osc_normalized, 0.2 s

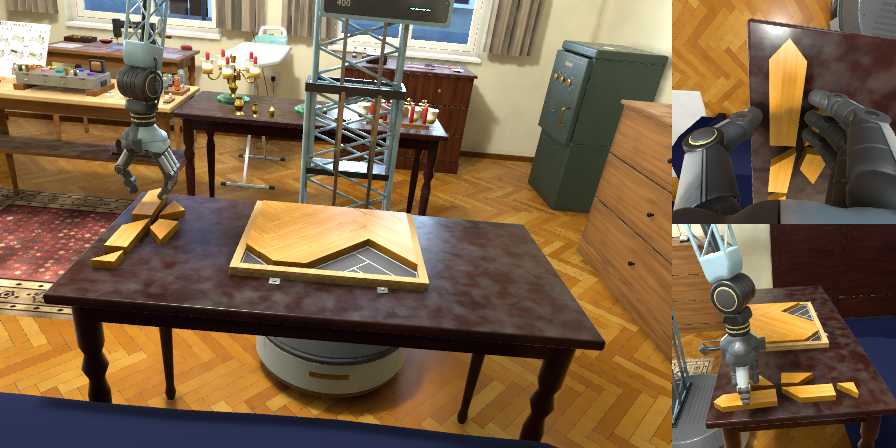R 393 -539 63, 0 0 -100, -7 100 0, 58, tips 0 -42 176, 30 40 178, 0 40 178, -30 40 178. Camera 1653 -26 612, -90 0 -43, -4 100 8

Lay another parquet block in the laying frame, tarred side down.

[0.004, -0.012, -0.118, 0.000, 0.000, 0.000, 0.22, 0.000, 0.000, 0.000, 0.000, 0.000, 0.000, 0.000, 0.000, 0.000, 0.000, 0.000, 0.000]
